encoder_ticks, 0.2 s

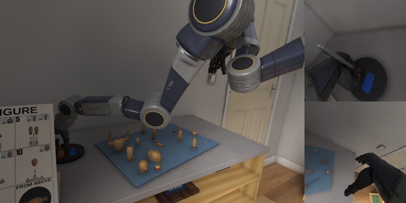R joints -61 67 51 103 -55 -97 -20, 507 -64 369, 0 0 -100, 100 0 0, 96, tips 15 -12 123, 21 106 124, 4 106 125, -13 107 122, -28 104 102. L joints 35 38 39 52 -14 -47 -2, 439 656 36, 12 -6 -99, -43 -90 1, 2, tips 18 -34 106, 18 -60 108, 6 -44 74, -10 -40 66, -22 -39 59. Torso joints 733. Base. Camera -250 414 394, 95 -20 -22, -19 -98 4
1357,2813,2623,3215,1422,948,1824,96,15,-12,123,21,106,124,4,106,125,-13,107,122,-28,104,102,2444,2477,2490,2641,1893,1514,2028,2,18,-34,106,18,-60,108,6,-44,74,-10,-40,66,-22,-39,59,733,0,0,2048

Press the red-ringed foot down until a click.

1357,2813,2623,3215,1421,948,1824,96,15,-12,123,21,106,124,4,106,125,-13,107,122,-28,104,102,2446,2477,2491,2630,1891,1525,2030,0,18,-37,106,19,-55,108,6,-44,74,-11,-40,66,-21,-39,60,733,0,0,2048
